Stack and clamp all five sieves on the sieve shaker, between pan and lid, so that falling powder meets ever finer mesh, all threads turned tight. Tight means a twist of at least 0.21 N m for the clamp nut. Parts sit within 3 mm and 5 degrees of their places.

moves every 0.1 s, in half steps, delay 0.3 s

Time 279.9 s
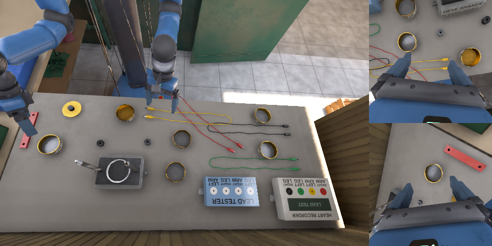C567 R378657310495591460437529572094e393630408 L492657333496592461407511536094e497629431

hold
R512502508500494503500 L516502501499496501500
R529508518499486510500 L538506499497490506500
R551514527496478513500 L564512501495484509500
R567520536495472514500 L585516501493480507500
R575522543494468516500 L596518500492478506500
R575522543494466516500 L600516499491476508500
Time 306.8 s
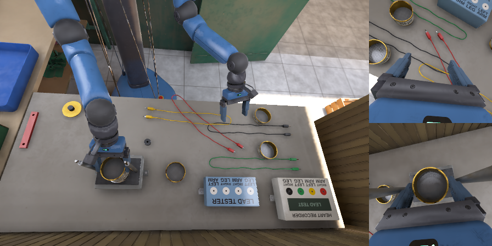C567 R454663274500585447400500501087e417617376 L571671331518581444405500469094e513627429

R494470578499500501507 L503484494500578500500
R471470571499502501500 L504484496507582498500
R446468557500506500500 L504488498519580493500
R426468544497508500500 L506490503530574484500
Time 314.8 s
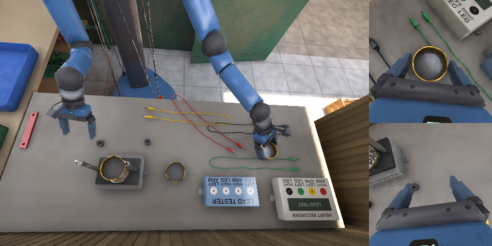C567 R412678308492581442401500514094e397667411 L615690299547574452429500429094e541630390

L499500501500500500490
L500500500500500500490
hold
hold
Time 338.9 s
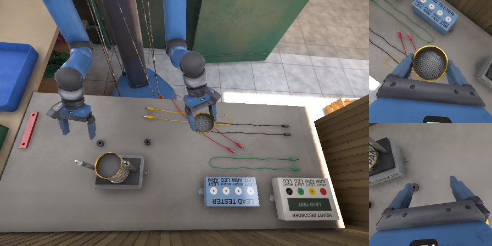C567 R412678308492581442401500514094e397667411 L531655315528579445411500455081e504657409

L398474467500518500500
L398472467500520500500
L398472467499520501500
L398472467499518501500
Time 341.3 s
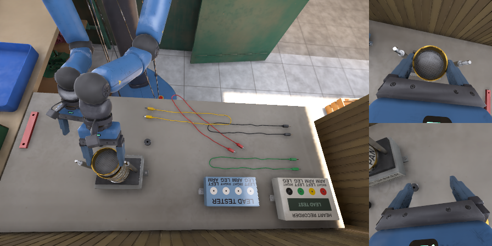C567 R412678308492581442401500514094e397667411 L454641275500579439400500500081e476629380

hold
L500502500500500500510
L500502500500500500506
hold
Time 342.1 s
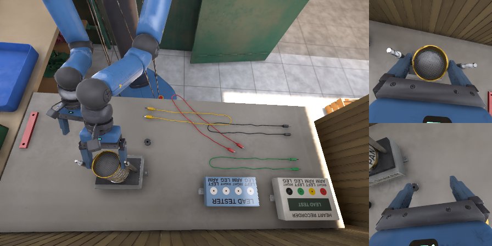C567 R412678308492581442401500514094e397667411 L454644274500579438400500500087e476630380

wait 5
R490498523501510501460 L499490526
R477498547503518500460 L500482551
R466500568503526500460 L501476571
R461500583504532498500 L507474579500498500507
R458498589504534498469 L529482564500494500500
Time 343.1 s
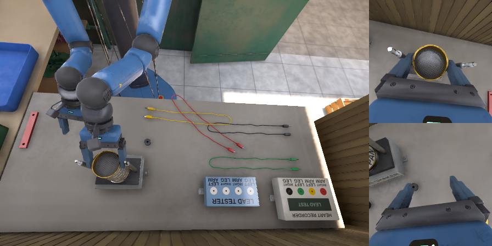C567 R411678310490581443402500517094e397667412 L454643275500579438400500500087e476631381

R457498587504534498500 L556492542503490500500
R457500587504534498500 L581500524503484500500
R459502584506532500500 L598504513503480500500
R466500571504526498500 L604506510503480500500
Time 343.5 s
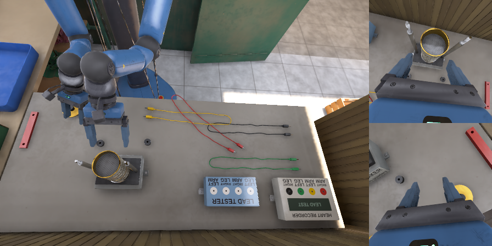C567 R403677327478583448408500539054e393667424 L457638290501578438400500498087e477639388

R475500552503520500500 L604504510503480500500
R486500528503512500500 L602504509503480500500
L604506507501480499500
L604506507500480500500
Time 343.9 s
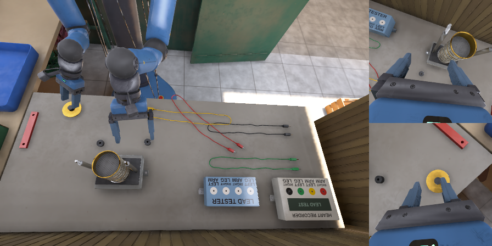C567 R394677345469584456419500559050e388665437 L477639294509579440401499485094e485643390

L604504510501480501500
L603504511503480500500
L598504510501480499500
L581502508500482500500
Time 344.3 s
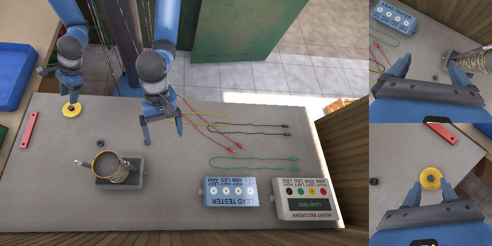C567 R393677348467585459422500563050e387664439 L500640296518580443405499470094e494645391

L558502507500488500500
L530502503500494500500
hold
L500498500
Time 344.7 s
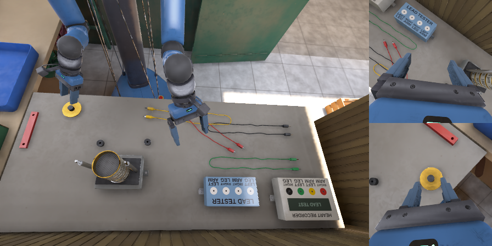C567 R393677348467585459422500563050e387664439 L521641298525581447410499456094e502645391

hold
R500502500
R494514495
R488528487
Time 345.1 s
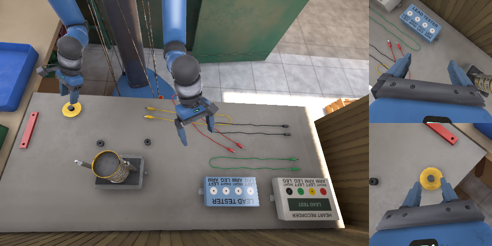C567 R393677348467585459422500563050e387664439 L525641298527581447411499454094e504645391

R483538483
R483542483
R485538484
R489530485
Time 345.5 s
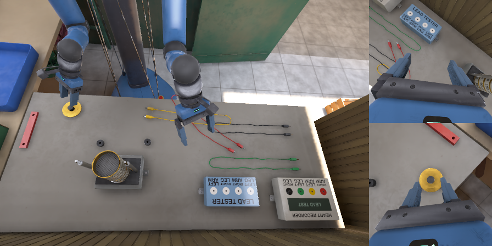C567 R391680347466585459422500563050e388664440 L525641298527581447411499454094e504645391

R494516492
hold
R500500500
R500500500500500500460
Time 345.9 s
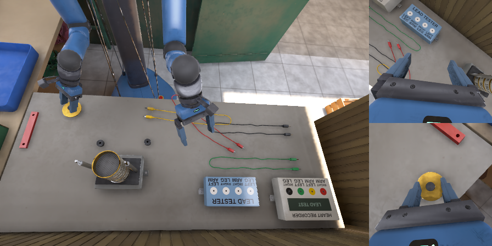C567 R388689343467585459422500563050e390664441 L525641298527581447411499454094e504645391

R500500500500500500460
R500500500500500500460
hold
R500500500500500500463
hold
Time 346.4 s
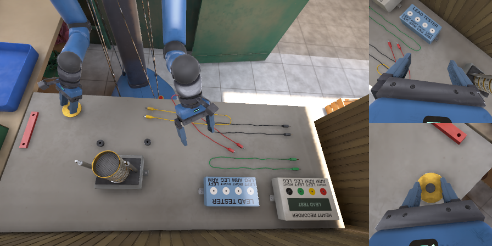C567 R388690343467585459422500563044e390664441 L525641298527581447411499454094e504645391

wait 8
R500496500 L500496500
R500486500e499488501 L500486500e499488499
R500474500e499472501 L500474500e499472499
R501462501e499460501 L499462501e500462500
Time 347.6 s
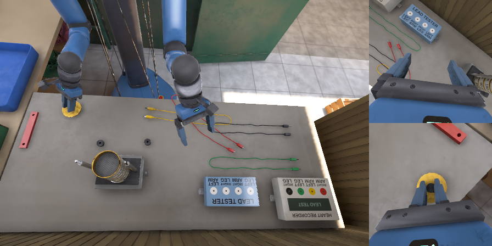C567 R388690343467585459422500563022e390664441 L525641298527581447411499454094e504645391

R501452501e500458500 L499452501e500456497
R500446500e500458497 L499446501e500452494
R500448500e501458499 L500450500e500454494
R500454500e499458501 L500456500e500458497
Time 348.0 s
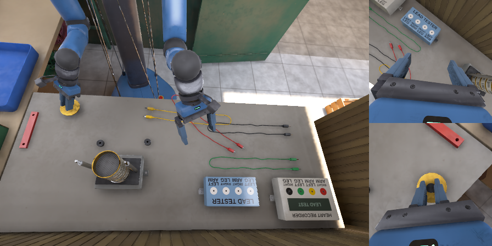C567 R388684343467585459422500563022e390659441 L525636298527581447411499454094e504639390

R500460500e500458503 L501460501e500460500
R499460501e500458503 L501460501e500460500
R499458501e499458501 L500458500e499458499
R500458500e499458501 L500460500e499458499
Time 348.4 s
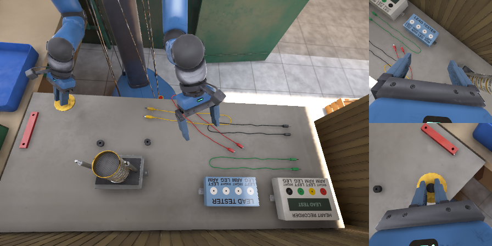C567 R388673343467585459422500563022e390649440 L525625298527581448411499454094e504629390

R500458500e499458501 L500458500e499458499
R500458500e499458501 L500458500e499458499
R500458500e499458501 L500456500e499458499
R501464501e499458504 L499464501e499460501
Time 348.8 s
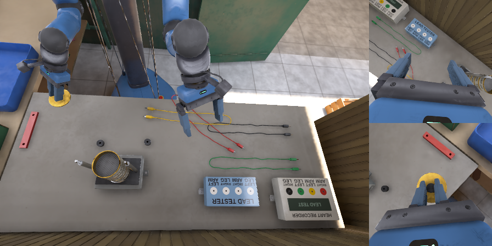C567 R388664343467585459422500563022e390640440 L525615298527581447411499454094e504620390

R501474501e497460506 L500474503e499468507
R500486500
hold
hold
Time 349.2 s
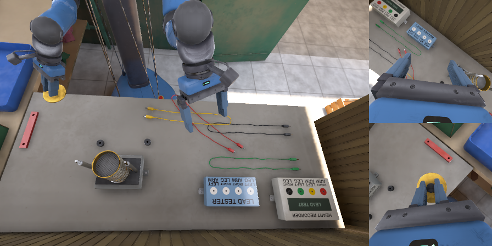C567 R388655343467585459422500563022e390631440 L525606298527581448411499454094e504611390

R500498500
hold
R501498499
R518492486500494500500
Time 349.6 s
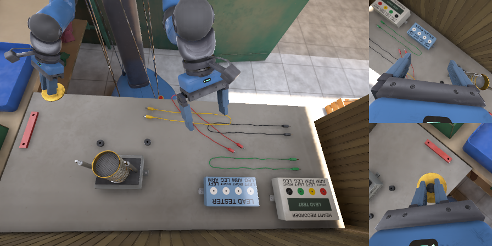C567 R388654343467585459422500563022e390628441 L525605298527581447411499454094e504609391

R539484471500488500500 L500498500
R561476453500482500500
R576470439500478500500
R581466433500476500500
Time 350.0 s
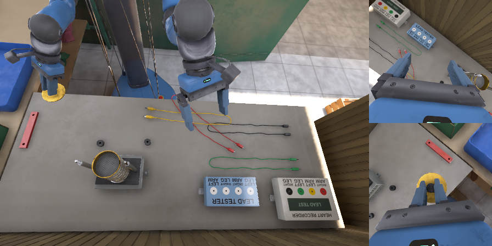C567 R389653341467585459421500562022e390628439 L525605298527581447411499454094e504609391

R584466433499476499500
R584466433500476497500
R583466435501476499500
R583464435500474500500
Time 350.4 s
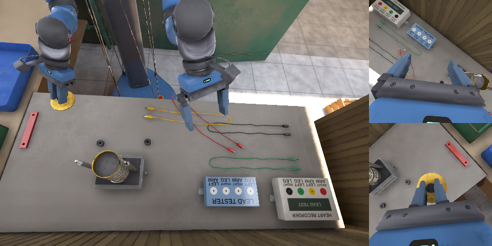C567 R405647329474585454413499549022e393631423 L525605298527581447411499454094e504609391

R584466436499474499500
R583466437499476499500
R583466437500476500500
R581466436500476500500
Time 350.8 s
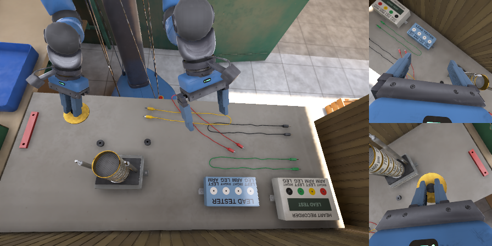C567 R423640314483585450405499531022e402630405 L525605298527581447411499454094e504609391

R581466436499476499500
R571472445499478499500
R553478459500484500500
R531486477500490500500
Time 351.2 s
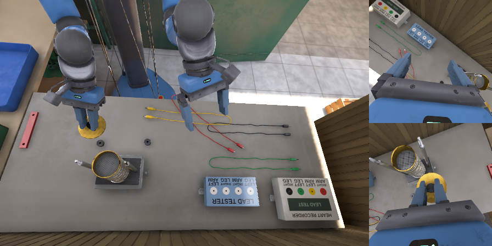C567 R442633299492585448401499513022e412624389 L525605298527581447411499454094e504609391

R511492494499496499500
hold
hold
hold
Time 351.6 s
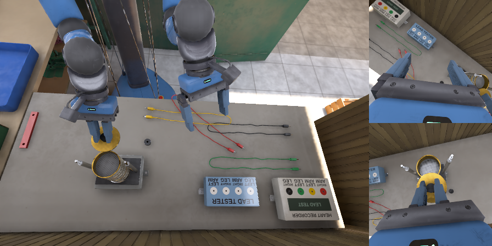C567 R454628290499585448400499501022e419619379 L525605298527581447411499454094e504609391

hold
R500506479
R499512456
R498516445
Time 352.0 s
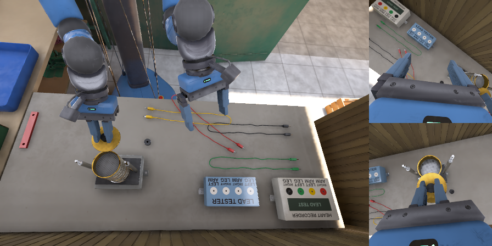C567 R454628290500585447400500500022e419619380 L525605298527581447411499454094e504609391

R498518442
R499522448
R499524459
R499522477
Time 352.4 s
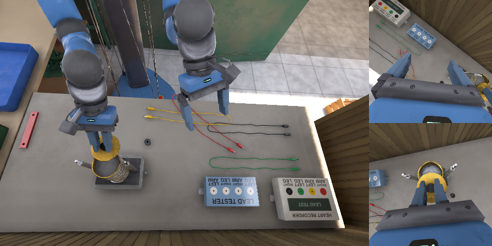C567 R454630282499585447400500501022e419616375 L525605298527581447411499454094e504609391

R500518494
R501510501
R500504503
hold
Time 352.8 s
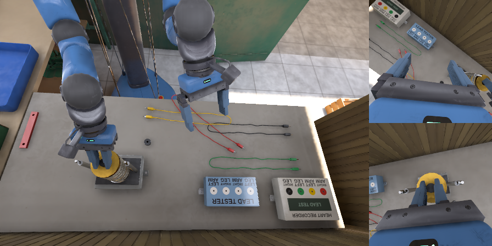C567 R454636272499585447400500501022e420613370 L525605298527581447411499454094e504609391

hold
R500502500501500501514
hold
hold
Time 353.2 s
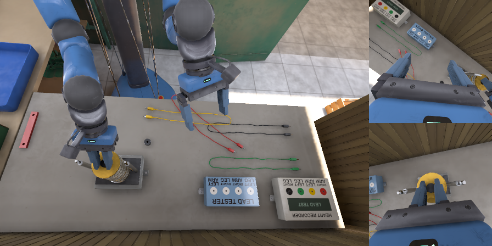C567 R454637273500585447400500501023e420614371 L525605298527581447411499454094e504609391

hold
hold
hold
hold
hold
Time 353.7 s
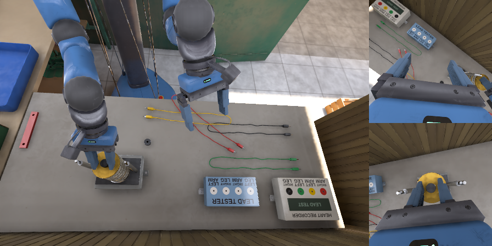C567 R454637272499585447400500501037e420613371 L525605298527581447411499454094e504609391

hold
R499498501
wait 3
R501478520
R500458543
R498452565500504500500
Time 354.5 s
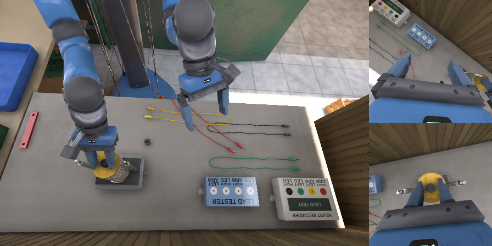C567 R454637273499585447400500501037e420613371 L525605298527581447411499454094e504609391

R493460580500510500516
R478480566500530500500
R461500546500554500500
R451516528498572496500
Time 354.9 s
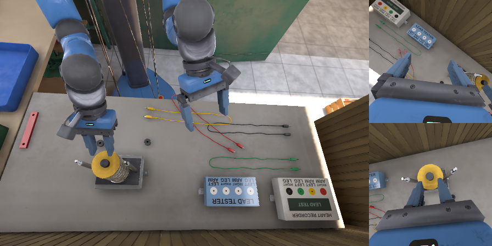C567 R453629283498585447400500503037e420616374 L525605298527581448411499454094e504609391

R444524520498582490500
R447528520504582477500
R453526522508578464500
R459524522507572453500
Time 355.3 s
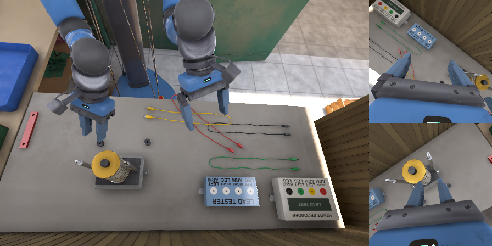C567 R445630293478585452411503545037e420619380 L525605298527581447411499454094e504609391

R461524519507570447500
R464526519508568446500
R464526519508568446500
R460524518509572454500
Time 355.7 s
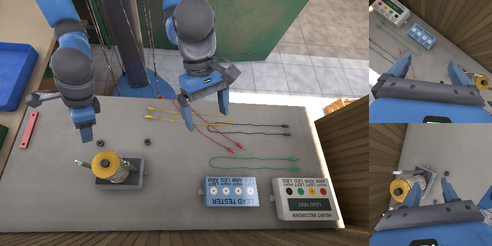C567 R435636297482593469454520586053e416619379 L525605298527581447411499454094e504609391

R457524518510578468500
R454524518510582480500
R450524517509586484500
R449526518509586487500
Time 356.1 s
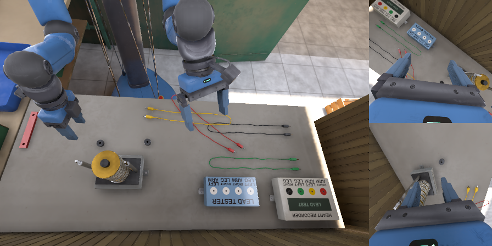C567 R426641301504598479514521597053e406622381 L525605298527581447411499454094e504609391

R449526518509586490500
R449526518511586491500
R449526518511588491500
R449526518508588491500
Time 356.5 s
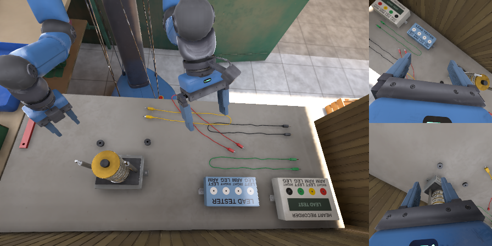C567 R415647306503598483572509569053e401625385 L525605298527581447411499454094e504609391

R451526518508586494500
R451524518508586494500
R450526520508588494500
R449526518510588495500
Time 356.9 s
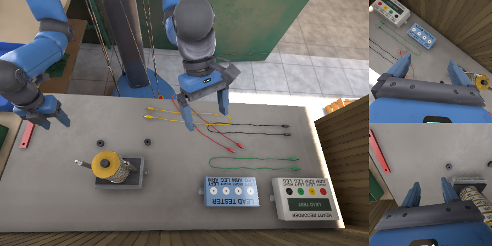C567 R404653310501599489600500509053e398626389 L525605298527581447411499454094e504609391

R450524517508586497500
R451524518507586498500
R451526518507588498500
R451526518506588500500
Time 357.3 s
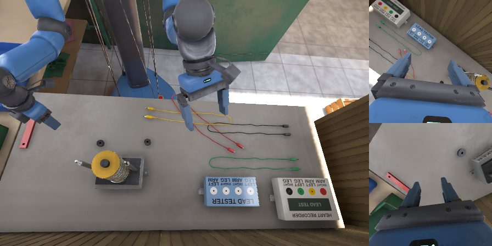C567 R393659314500600496584498445053e395627391 L525605298527581447411499454094e504609391

R453524517503586497500
R457524515502582483500
R461522513501580469500
R464520511496578462500
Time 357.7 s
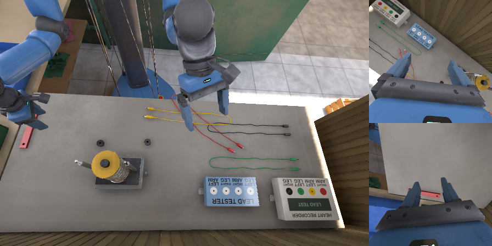C567 R382665318500600500531500405053e392627393 L525605298527581447411499454094e504609391

R466520508489576461500
R465520506484576461500
R462518504480576466500
R458516502476578470500
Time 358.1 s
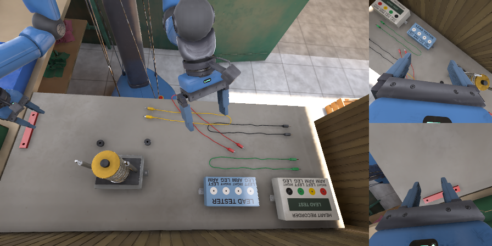C567 R373670320523597492470500404053e388628397 L525605298527581447411499454094e504609391

R453518504475580477500
R446522506482582490500
R442524510493584499500
R448520510499572501500
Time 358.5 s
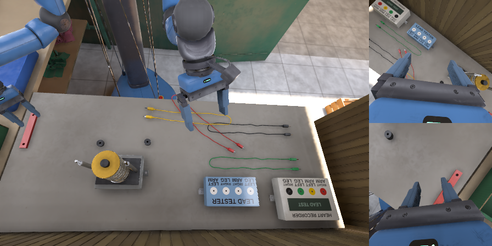C567 R364674321533585459421500438053e389630409 L525605298527581447411499454094e504609391

R462514506500552503500
R480508504500528503500
R493502502
R499500501500502500500
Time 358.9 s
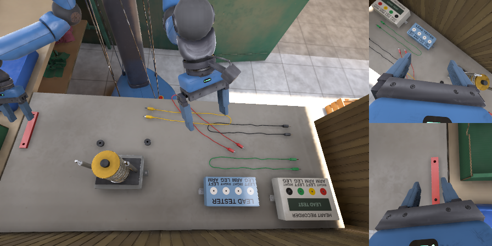C567 R353679323506582443400501491053e396631420 L525605298527581447411499454094e504609391

R500500500
hold
hold
hold
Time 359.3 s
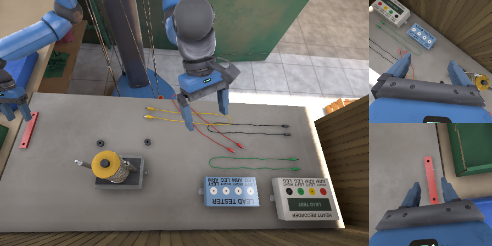C567 R351679324501582443400500499053e398631422 L525605298527581447411499454094e504609391

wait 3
R501516490
R502532480
R500540476
R500542476
R500538476
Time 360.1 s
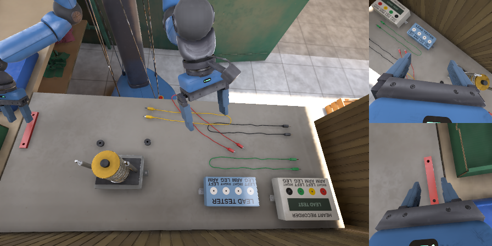C567 R352682322501582443400500499053e397631421 L525605298527581447411499454094e504609391

R500530482
R501516490
hold
hold
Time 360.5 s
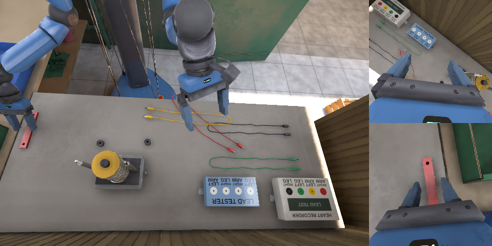C567 R351691316501582443400500499053e394631417 L525605298527581447411499454094e504609391

R500500503500500500460
R500500503500500500460
R500500500500500500460
R500500500
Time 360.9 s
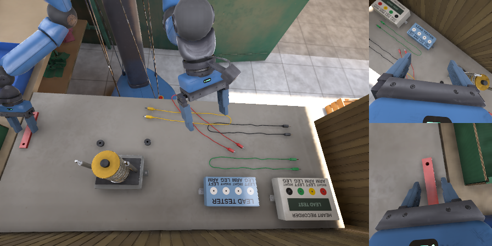C567 R352692316501582443400500499053e393631416 L525605298527581447411499454094e504609391

hold
R500500500500500500463
hold
hold
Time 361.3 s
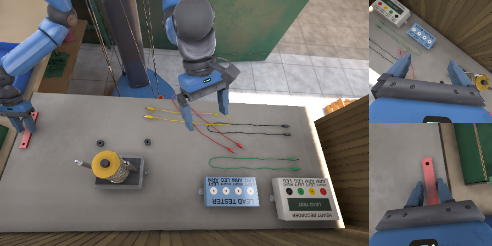C567 R352692316501582443400500499030e393631416 L525605298527581447411499454094e504609391

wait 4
R501472501
R506444500500498500500
R524422494500490500500
R545414489500480500500
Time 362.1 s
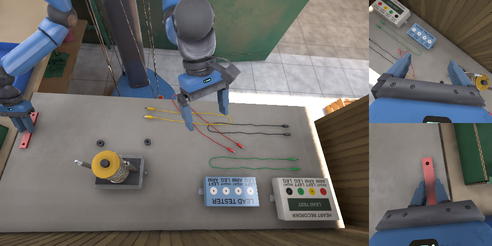C567 R352692316501582443400500499025e393631416 L525605298527581447411499454094e504609391

R566424484500472500500
R580438480500466500500
R584444478500464500500
R585446480500462500500
